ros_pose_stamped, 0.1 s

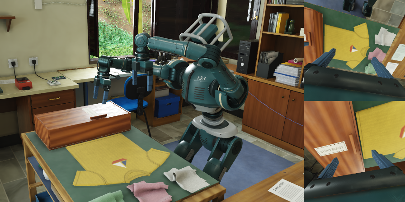R 536 -286 231, 19 0 -98, 1 100 0, 101. L 473 28 380, 0 0 -100, 0 100 0, 110. Base. Camera 1235 1148 764, -56 -76 -32, -81 58 3
right_pose: {position: {x: 0.5355, y: -0.2864, z: 0.2314}, orientation: {x: 0.006, y: 0.996, z: -0.001, w: 0.094}}
right_gripper: {position: 0.1011}
left_pose: {position: {x: 0.4731, y: 0.0281, z: 0.3802}, orientation: {x: 0.000, y: 1.000, z: 0.000, w: 0.000}}
left_gripper: {position: 0.1100}
base: {forward: 0.0000, left: 0.0000, turn_left: 0.000}

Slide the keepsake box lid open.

right_pose: {position: {x: 0.5364, y: -0.2876, z: 0.2167}, orientation: {x: 0.006, y: 0.996, z: 0.000, w: 0.094}}
right_gripper: {position: 0.0900}
left_pose: {position: {x: 0.4731, y: 0.0280, z: 0.3801}, orientation: {x: 0.000, y: 1.000, z: 0.000, w: 0.000}}
base: {forward: 0.0002, left: 0.0000, turn_left: 0.000}
